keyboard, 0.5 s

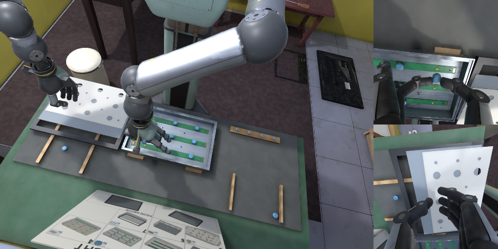R -362 662 429, 0 100 -1, 22 1 98, 10, tips 0 -15 145, 23 13 146, 0 13 146, -23 13 146. L -77 709 302, 0 100 -1, -98 0 18, 12, tips 0 17 129, 23 -92 138, 0 -12 131, -23 -84 143. Base. Camera 1608, 9 88 47, 99 -11 0

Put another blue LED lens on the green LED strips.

L> f30 s2 x12
